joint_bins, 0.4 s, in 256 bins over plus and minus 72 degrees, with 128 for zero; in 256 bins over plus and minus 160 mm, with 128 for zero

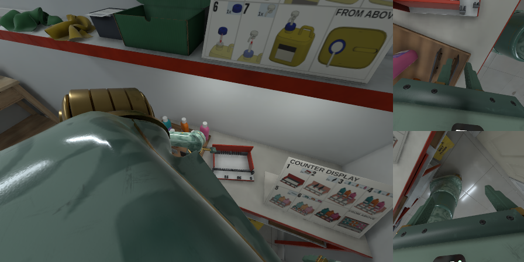R joints 17 43 -44 110 78 -110 81, 326 -249 187, 0 0 -100, 0 -100 0, 110. L joints -18 45 -20 112 60 -91 10, 223 330 116, 0 -1 -100, -73 -68 1, 28. Torso joints 619. Base. Head 57 51. Camera 54 63 791, 34 52 -78, 84 -55 0

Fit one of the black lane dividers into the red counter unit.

128 128 128 128 128 128 128 255 111 139 135 122 124 155 99 65 128 128 128 128 128 128
